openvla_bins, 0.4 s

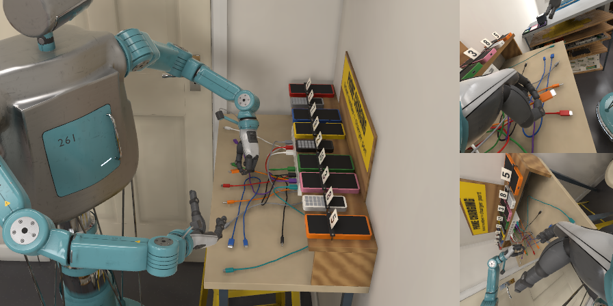R -54 136 1353, 8 -72 69, 58 60 55, 96, tips 15 -12 123, 21 106 124, 4 106 125. L 35 62 1716, -27 86 43, -44 -50 75, 0, tips 18 -38 107, 20 -52 108, 7 -43 69. Base. Camera 1072, 0 -83 -56

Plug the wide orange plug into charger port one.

128 128 128 128 128 128 255 128 128 128 128 128 128 128 128 128 144 89 145 129 43 70 0 128 126 127 128 129 128 128 128 127 128 128 128
